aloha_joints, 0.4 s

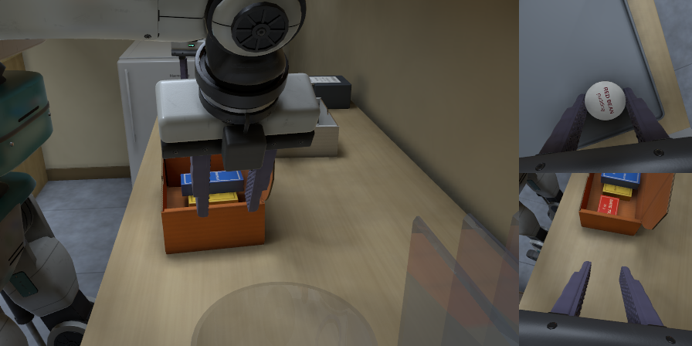R joints 110 61 -112 76 -48 86 -89, 482 -317 164, -9 52 -85, 98 18 0, 44. L joints 95 88 -107 70 -86 78 -119, 352 663 24, 0 0 -100, -98 19 0, 56. Torso joints 369. Base. Camera 503 -768 401, 3 91 -41, 100 -3 0
[1.650, 1.543, -1.861, 1.227, -1.493, 1.369, -2.086, 0.43, 1.912, 1.060, -1.957, 1.332, -0.830, 1.504, -1.553, 0.34, 0.369, 0.000, 0.000, 0.000]

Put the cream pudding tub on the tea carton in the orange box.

[1.712, 1.566, -1.776, 1.261, -1.548, 1.506, -2.067, 0.42, 1.912, 1.061, -1.957, 1.332, -0.830, 1.504, -1.554, 0.34, 0.369, 0.000, 0.000, 0.000]
